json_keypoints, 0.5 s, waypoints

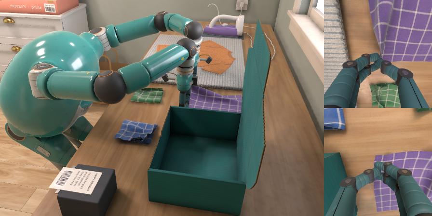R 586 -101 818, -1 6 -100, 0 100 6, 0, tips 0 -2 141, 12 1 145, -12 -1 143. L 586 93 818, -1 -1 -100, 0 -100 1, 0, tips 0 3 145, 12 -5 146, -12 -4 146. Base. Camera 711 -1018 1382, -19 83 -53, 98 22 0
{"right": {"points": [586.8, -108.1, 937.4, 586.0, -111.3, 817.0, 586.1, -91.4, 818.2], "thumb": [0.0, -2.1, 140.8], "index": [11.5, 1.0, 144.7], "middle": [-11.5, -1.4, 143.5]}, "left": {"points": [587.2, 94.9, 938.0, 586.2, 83.5, 818.2, 586.3, 103.5, 817.9], "thumb": [0.0, 2.8, 144.6], "index": [11.5, -5.3, 146.4], "middle": [-11.5, -3.6, 146.3]}, "base": [0.0, 0.0, 0.000]}

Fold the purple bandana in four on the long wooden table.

{"right": {"points": [584.8, -94.4, 924.7, 584.5, -120.2, 803.7, 584.7, -60.3, 805.8], "thumb": [0.0, -28.6, 144.3], "index": [11.5, 27.7, 148.2], "middle": [-11.5, 28.1, 147.0]}, "left": {"points": [587.2, 95.0, 937.9, 586.3, 83.6, 818.0, 586.3, 103.6, 817.8], "thumb": [0.0, -25.2, 125.1], "index": [11.5, 18.7, 133.3], "middle": [-11.5, 19.9, 132.5]}, "base": [-0.1, 0.0, 0.000]}
